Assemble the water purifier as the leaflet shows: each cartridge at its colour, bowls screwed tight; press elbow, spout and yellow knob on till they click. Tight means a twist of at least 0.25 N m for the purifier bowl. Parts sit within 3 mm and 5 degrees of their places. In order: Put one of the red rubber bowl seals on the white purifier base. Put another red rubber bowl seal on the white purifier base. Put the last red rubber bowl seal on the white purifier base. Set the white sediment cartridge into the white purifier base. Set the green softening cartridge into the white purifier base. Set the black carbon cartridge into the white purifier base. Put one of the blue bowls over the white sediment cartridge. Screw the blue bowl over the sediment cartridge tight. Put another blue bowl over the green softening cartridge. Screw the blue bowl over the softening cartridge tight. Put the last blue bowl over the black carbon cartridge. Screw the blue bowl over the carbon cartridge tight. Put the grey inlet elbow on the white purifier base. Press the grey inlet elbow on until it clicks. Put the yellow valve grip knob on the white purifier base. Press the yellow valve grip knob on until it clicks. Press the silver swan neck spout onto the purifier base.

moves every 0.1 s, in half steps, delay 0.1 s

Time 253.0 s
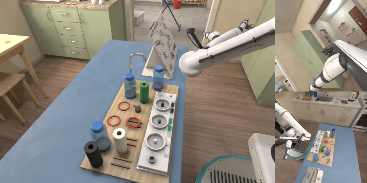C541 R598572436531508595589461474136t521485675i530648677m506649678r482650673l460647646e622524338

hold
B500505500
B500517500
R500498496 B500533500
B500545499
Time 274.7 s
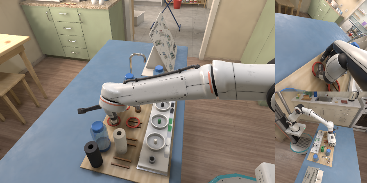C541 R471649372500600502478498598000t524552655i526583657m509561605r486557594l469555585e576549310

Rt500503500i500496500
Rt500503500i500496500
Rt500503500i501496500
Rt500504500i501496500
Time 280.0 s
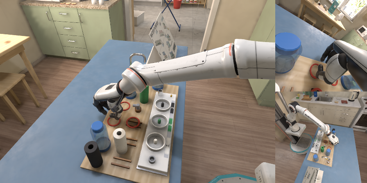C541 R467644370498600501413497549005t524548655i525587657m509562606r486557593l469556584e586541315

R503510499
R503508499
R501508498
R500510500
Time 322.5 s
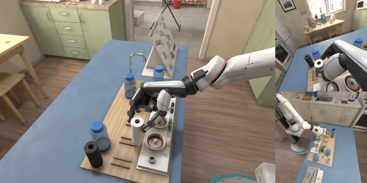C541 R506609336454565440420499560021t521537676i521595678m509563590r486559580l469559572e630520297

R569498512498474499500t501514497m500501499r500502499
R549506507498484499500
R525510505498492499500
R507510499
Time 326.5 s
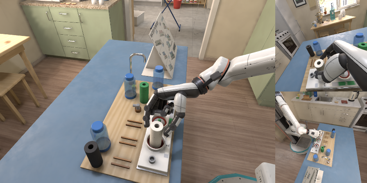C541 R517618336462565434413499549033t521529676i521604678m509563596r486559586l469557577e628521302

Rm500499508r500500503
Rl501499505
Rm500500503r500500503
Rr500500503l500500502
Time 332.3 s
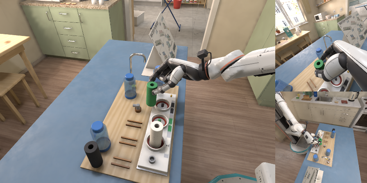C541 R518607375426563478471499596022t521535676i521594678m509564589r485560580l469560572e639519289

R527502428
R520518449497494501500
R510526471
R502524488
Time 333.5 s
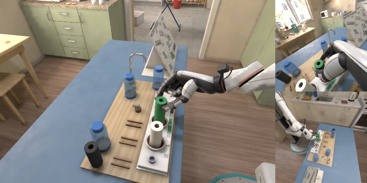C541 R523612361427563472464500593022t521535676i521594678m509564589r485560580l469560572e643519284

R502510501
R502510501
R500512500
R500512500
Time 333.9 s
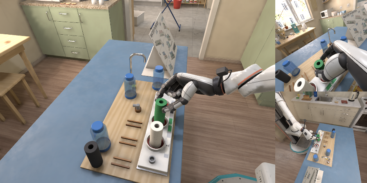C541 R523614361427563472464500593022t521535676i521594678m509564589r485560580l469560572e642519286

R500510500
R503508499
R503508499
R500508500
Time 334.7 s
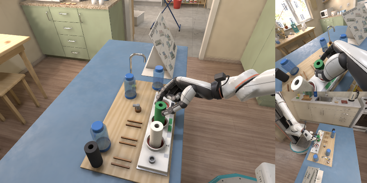C541 R523618361427562472464500593022t522535676i521593678m509564589r485560580l469560572e640519288

hold
R500498500
hold
hold
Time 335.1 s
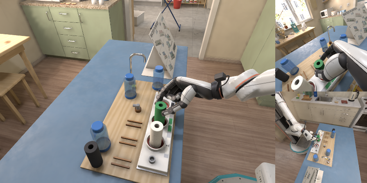C541 R523618361427563472464500593022t522535676i521593678m509564589r485560580l469560572e640519288

hold
Rt501507498i501493498
Rt501500500i500499500
Rt500499500i500501500
Rt500499500i500502500
Rt500499500i500502500
Rt500498500i500503500
Rt500493500i500509500m500498504r500500504l501498504
Rm500499505r500498505l500498504
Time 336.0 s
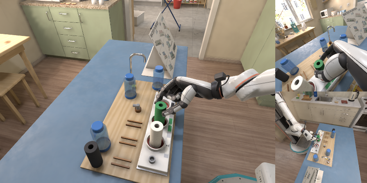C541 R523618361427563472464500593028t522531676i521598678m509564589r485560580l469559572e640519288

Rt500497500m500500508r501496506l501497508
Rt500501500m500500509r500498507l500499505
Rm500500508r500499506l500500504
Rm500498506r500501505l501500502
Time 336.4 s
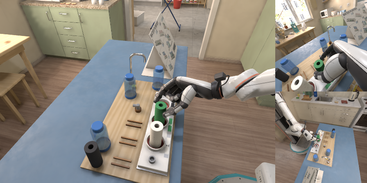C541 R523618361427563472464500593035t522527676i521605678m509562600r486557589l469556580e640519288

Rm500500503r500500503l501500502
Rm500500502r500500503l501500502
Rl500500502
R504492500t500495500i500505499m500500501l500499502
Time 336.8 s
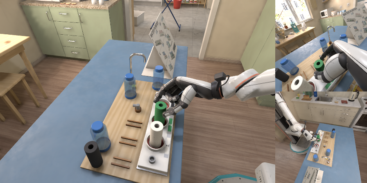C541 R523618361427563472464500593034t522528676i521605678m509562605r486557594l469556583e640519288

R512478502t500493500i500507499
R519462506499496502500
R521452507494490503500i500502500l501500500
R523448508490486506500
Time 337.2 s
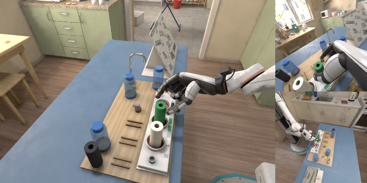C541 R527611362427561469461501592044t522521676i521612678m509562605r486557594l469555585e643519284

R517450503484480504500
R502452492475470504500
R491460483466462499500
R477476475461458492500
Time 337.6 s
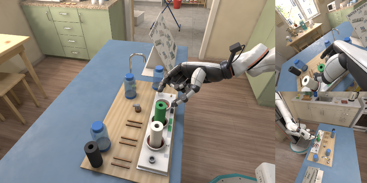C541 R528600359434552445444515581044t522521676i521612678m509562605r486557594l470556584e639519289

R466492471460458482500
R460502470461464471500
R458506469467468465500
R458510469473474459500
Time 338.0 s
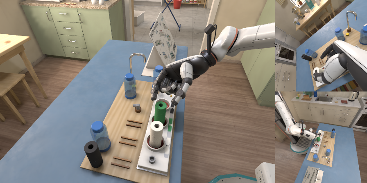C541 R521599351462542418432547556044t522521676i521612678m509562605r486557594l470556584e627522306

R458512469478480453500
R459508467486484448500
R459508467492488445500
R457506466500496443500
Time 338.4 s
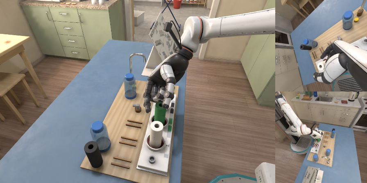C541 R514601344488541409451577541044t522521676i521612678m509562605r486557594l470556584e613528316

R458506465510502441500
R457504462521508438500
R454506460530514439500
R453504457541522445500
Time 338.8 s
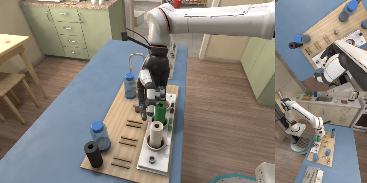C541 R505604337503555417494583555044t522521676i521612678m509562605r486557594l470556584e598534316

R456502456550528453500
R455500454559534460500
R455504454565538470500
R456506452570542482500
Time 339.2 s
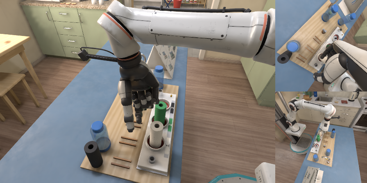C541 R495606330506584446534549580044t522521676i521612678m509562605r486557594l470556584e584540306

R459506451574542496500
R460506452575542506500
R465510457571540517500
R469512462564536525500
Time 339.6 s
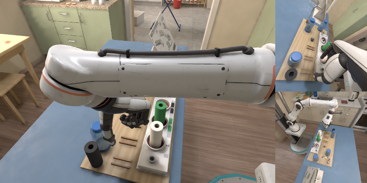C541 R486608323493600499561505579044t522521676i521612678m509562605r486557594l470556584e578543291

R471514463562534533500
R470516464559530538500
R464520461556528543500
R455526458553526549500
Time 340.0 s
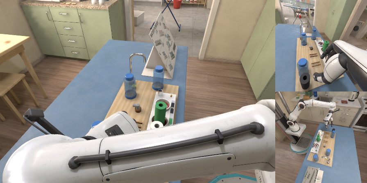C541 R477610318472584547579493561044t522521676i521612678m509562605r486557594l470556584e574549280

R447530460545520546500
R454532476526512531500
R467528493510504515500
R484518504503500506500
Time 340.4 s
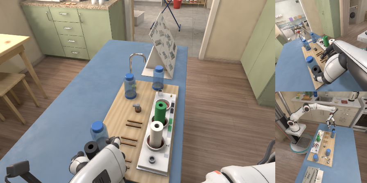C541 R466616313461562568586499551044t522521676i521612678m509562605r486557594l470556584e565562273

R497510505
R500504504
R501500503
hold
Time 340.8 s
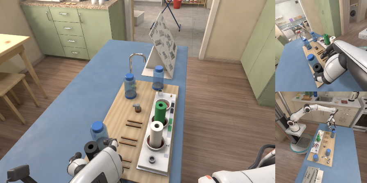C541 R465618314460562568586500551044t522521676i521612678m509562605r486557594l470556584e564563273

hold
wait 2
R502498504
R504498505
hold
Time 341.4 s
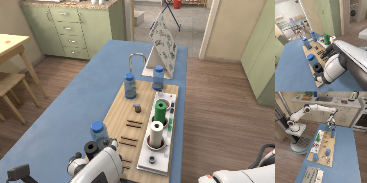C541 R466618314460562567586500551044t522521676i521612678m509562605r486557594l470556584e564563273

hold
R497508505t500503500i500499500
R491516508t500507500i500496500
R489522512498500499500i500496500
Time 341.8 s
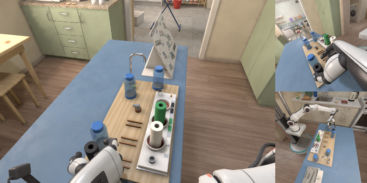C541 R465619315460562567586500551042t522523676i521611678m509562605r486557594l470556584e563565273

R491520511t500505500i500496500
R496518511500500500500t500504500i500496500
R497514510t500504500i500496500
R499508506t500504500i500496500
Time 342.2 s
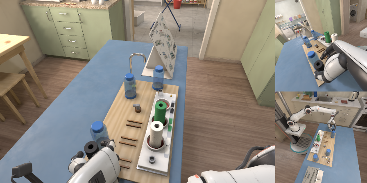C541 R463624317461562567586500551033t522530676i522606678m509562605r486557594l470556584e561568274

Rt500504500i500496500
Rt500504500i500496500
Rt500503500i500496500
Rt500503500i500496500
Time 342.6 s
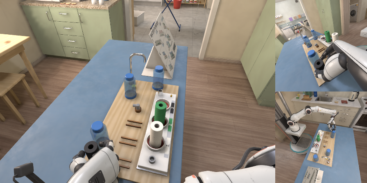C541 R463625318460563567586500551026t521534677i522601678m509562605r486557594l470556584e561568274

Rt500504500
Rt500504500i500496500
Rt500499500i500501500
Rt500504499i500495499m500500499r500500499l500500499
Rt501511498i501490498m500500496r500500496l500500496
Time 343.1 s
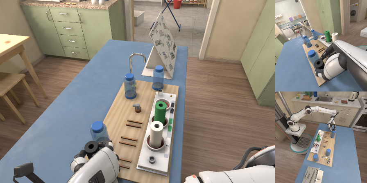C541 R463625317460563567586500551023t522536677i522599678m509562605r486557594l470556584e561568274

Rt501515497i501486497m500500495l501501496
Rm500500495r500500496l501501496
Rt500515496i501486497m500500496r500500496l501501496
Rm500500496r500500496
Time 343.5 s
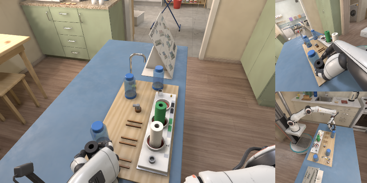C541 R463625318460563567586500551020t522538677i522597678m509562599r486557589l470557579e561568274

R503484502m500500496r500501496l500501497
R503464502t501514497m500500496r500501496l500501497
R503436502500496500500m500500496r500501496l500501497
R503414502500490500500m500500496r499501496l500501497
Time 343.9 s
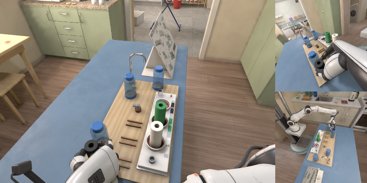C541 R463620318460563567586500551020t521539676i521597678m509562594r486558584l470558575e563565274

R507400504500482500500
R509396505500476500500m500502498r499502498l500501499
R509396508501470503500
R510398510499464502500
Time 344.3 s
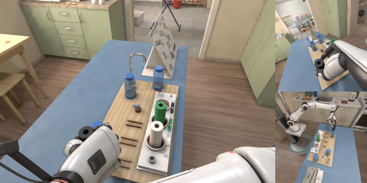C541 R463598318450563560577499564020t521538676i521597678m509563590r486559580l469559573e575548276

R512398516500460500500m500500499r500502499
R514394520500458500500
R516396528500460500500
R519402539500460500500
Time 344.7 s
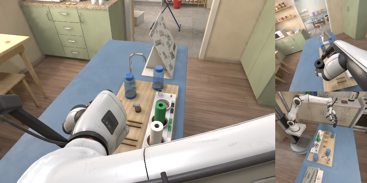C541 R464576320434563542554500584021t521538676i521597678m509564589r486561580l469559573e595531282

R522426554500462500500
R529450570499466502500
R542468579499464502500
R561470583502460501500
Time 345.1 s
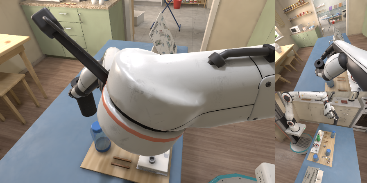C541 R468563332425563522528500596021t521538676i521597678m509564589r486561580l469559573e617522289

R579468572500460500500
R586468556500462500500
R576482543500468500500
R562500537500474500500
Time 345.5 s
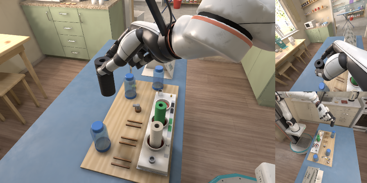C541 R484557344422562499498500600021t521538676i521597678m509564589r486561580l469559573e641519289

R551512536500476500500
R541514533500480500500
R534518529500484500500
R529520526500486500500
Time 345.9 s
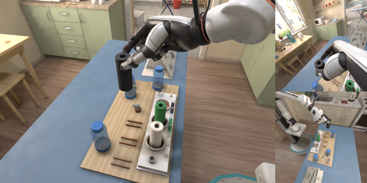C541 R494559351423562485481500598021t521538676i521597678m509564589r486561580l469559573e647520285

R530524528500488500500
R530526528501488498500
R532530529503488499500
R534538533500488500500
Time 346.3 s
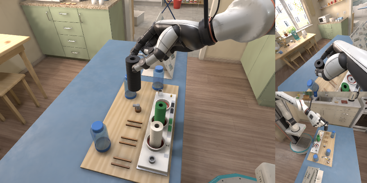C541 R500565356425563477471500596021t521538676i521597678m509564589r486561580l469559573e647520283

R538544535500490500500
R543554543500494500500
R550566549500496500500
R554574551
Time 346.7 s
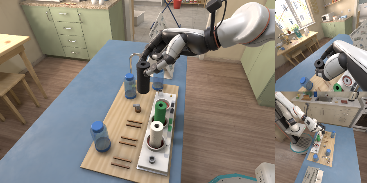C541 R509576365427562472465500594021t521538676i521597678m509564589r486561580l469559573e645520283

R553576553
R551574552
R549574551
R547572547
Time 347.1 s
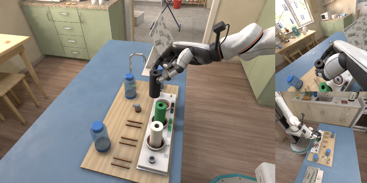C541 R521593376427562472464500593021t521538676i521597678m509564589r486561580l469559573e640519288

R542570540t500514497
R532558529
R520546518
R509530508
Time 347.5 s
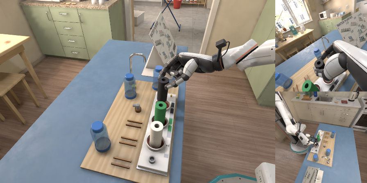C541 R529607384427562471464500593021t520538676i521597678m509564589r486561580l469559573e636519295

R503518502
R501508498
hold
hold
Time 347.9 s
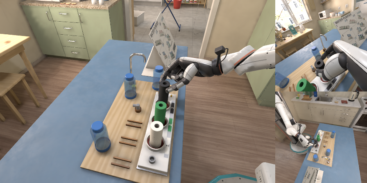C541 R529611385427562472464500593021t520538676i521597678m509564589r486561580l469559573e635520297

hold
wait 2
R499500497
hold
hold
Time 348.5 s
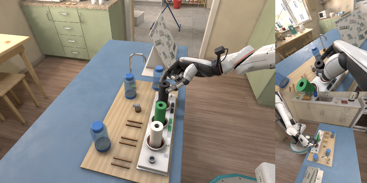C541 R529611384427562472464500593021t520538676i521597678m509564589r486561580l469559573e635520297

R500498500
hold
hold
R502504501
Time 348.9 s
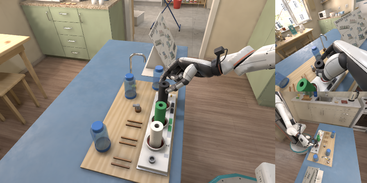C541 R529611384427562472464500593021t520538676i521597678m509564589r486561580l469559573e635520297

R502508501
R500510500
R500508500
R501510498
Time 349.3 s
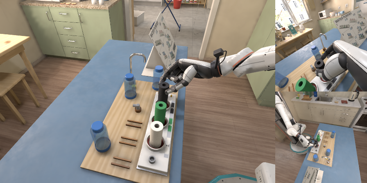C541 R529613385427562472464500593021t520538676i521597678m509564589r486561580l469559573e634520298

R503510499
R500510500
R500508500502500501500
R500508500
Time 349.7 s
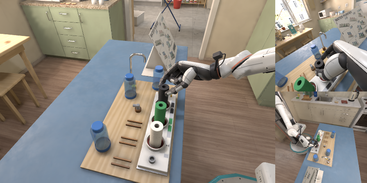C541 R529616385427562472464500593021t521538677i521597678m509564589r486561580l469559573e633520299

R502508501
R500510500
R500510500
R501510498
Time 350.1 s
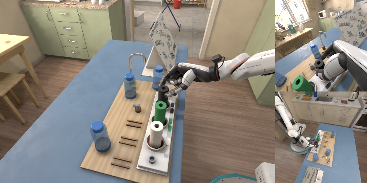C541 R529618385427562472464500593021t522538677i521597678m509564589r486561580l469559573e632520301

R501498498
hold
hold
hold
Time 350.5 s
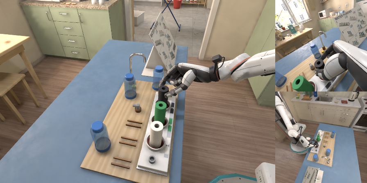C541 R529618385427562472464500593021t521538677i521597678m509564589r486561580l469559573e633520300

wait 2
Rt500510498i502490498
Rt500503499i501497499
Rt500499500i500501500
Rt500499500i500501500
Rt500499500i500502500
Rt500498500i500502500
Rt500492500i500506500m500499503r500499502l500499502
Rm500499508r500498506l501497504
